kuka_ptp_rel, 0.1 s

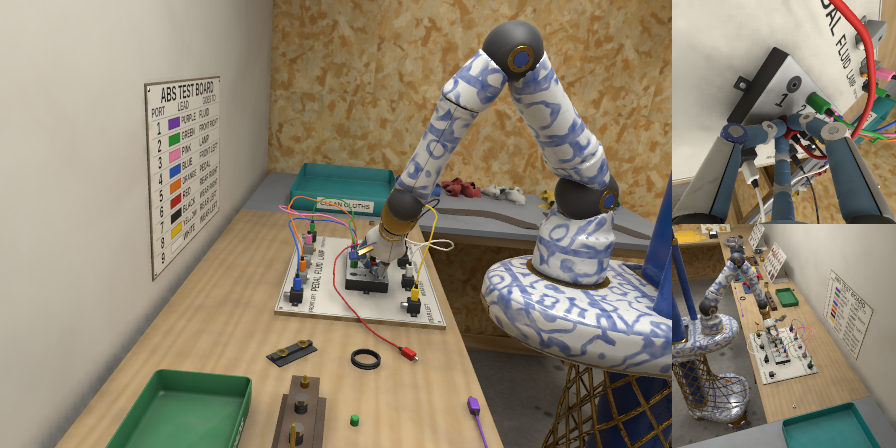R joints -25 38 -25 128 -64 24 147, 445 -128 62, 14 -58 -80, 12 -79 60, 7, tips 0 -6 143, 13 5 147, -14 5 147. Torso joints 598. Base. Camera 534 955 516, 1 -95 -31, -100 -4 8

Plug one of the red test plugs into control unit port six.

GRIP(11.7)
SET_thumb({thumb_x 0.0, thumb_y -1.1, thumb_z 0.0})
SET_index({index_x 1.1, index_y 0.3, index_z -0.4})
SET_middle({middle_x -1.2, middle_y 0.3, middle_z -0.4})
